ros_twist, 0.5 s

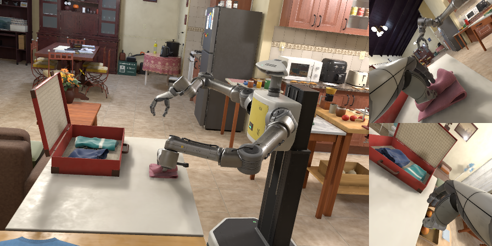R 630 -286 183, 7 -1 -100, 99 -9 7, 43, tips 14 21 134, 25 80 136, 7 80 136, -11 81 131. L 652 180 50, -1 -51 -86, 2 86 -51, 18, tips 16 -33 134, 25 -67 135, 6 -67 135, -11 -67 131. Base. Camera 942 1751 762, -22 -93 -29, -97 19 11

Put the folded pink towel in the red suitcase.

right_twist: {linear: {x: 0.000, y: 0.000, z: 0.000}, angular: {x: 0.00, y: 0.00, z: 0.00}}
right_gripper: {position: 0.044}
right_thumb: {thumb_x: 0.000, thumb_y: 0.000, thumb_z: 0.000}
right_index: {index_x: 0.000, index_y: 0.000, index_z: 0.000}
right_middle: {middle_x: 0.000, middle_y: 0.000, middle_z: 0.000}
right_ring: {ring_x: 0.000, ring_y: 0.000, ring_z: 0.000}
left_twist: {linear: {x: 0.001, y: 0.002, z: 0.007}, angular: {x: 0.03, y: -0.01, z: 0.00}}
left_gripper: {position: 0.032}
left_thumb: {thumb_x: -0.003, thumb_y: 0.014, thumb_z: 0.000}
left_index: {index_x: 0.000, index_y: -0.014, index_z: 0.000}
left_middle: {middle_x: 0.000, middle_y: -0.014, middle_z: 0.000}
left_ring: {ring_x: 0.000, ring_y: -0.015, ring_z: 0.000}
cmd_vel: {linear: {x: 0.000, y: 0.000}, angular: {z: 0.000}}
